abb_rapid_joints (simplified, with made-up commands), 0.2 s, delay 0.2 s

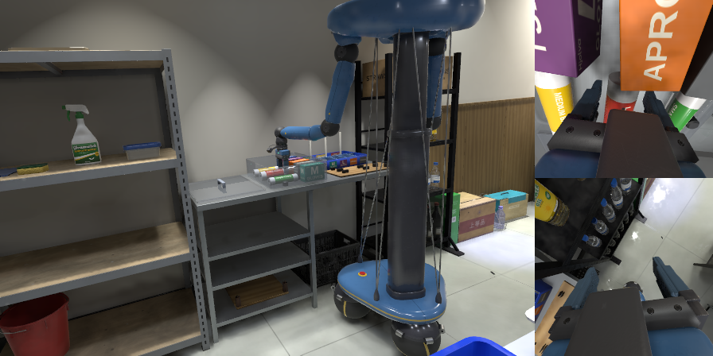R joints 30 1 128 0 -103 0, 433 -419 1055, 37 -21 -91, -50 -87 0, 94. L joints 48 10 82 0 -92 -120, 359 524 852, 0 0 -100, -95 -31 0, 72. Torso joints 788. Base. Camera -1512 728 1234, 97 -5 -22, -7 -99 -7
T_ROB_R: MoveAbsJ [30.0,0.6,127.6,0.1,-103.1,-0.1], v10, fine, tool0;
T_ROB_R: g_MoveTo 94.0;
T_ROB_L: MoveAbsJ [47.8,9.8,82.2,0.0,-92.2,-120.1], v10, fine, tool0;
T_ROB_L: g_MoveTo 71.8;
Set_torso [788.2];
Set_base [0.0,0.0,0.0];

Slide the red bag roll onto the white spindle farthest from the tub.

T_ROB_L: MoveAbsJ [47.8,10.0,78.7,0.0,-88.8,-120.0], v80, fine, tool0;
Set_base [-0.1,0.0,0.0];
